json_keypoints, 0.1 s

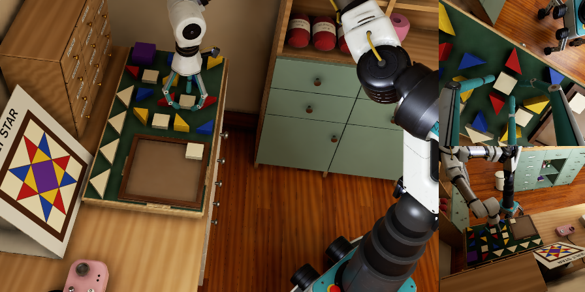R 232 -648 55, 0 0 -100, 71 70 0, 54, tips 0 -52 199, 21 12 200, -21 12 199. Base. Camera 855 156 1165, -43 -44 -79, -77 63 6
{"arm": {"points": [232.3, -647.8, 175.2, 206.1, -673.8, 55.2, 258.6, -622.1, 55.1], "thumb": [0.0, -51.5, 199.4], "index": [21.3, 11.9, 199.6], "middle": [-20.6, 12.1, 199.2]}, "base": [0.0, 0.0, 0.000]}

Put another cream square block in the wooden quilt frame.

{"arm": {"points": [231.6, -647.4, 168.2, 205.4, -673.2, 48.2, 257.5, -621.9, 48.1], "thumb": [0.0, -50.7, 199.4], "index": [21.2, 12.0, 199.7], "middle": [-20.7, 12.2, 199.2]}, "base": [0.0, 0.2, 0.000]}
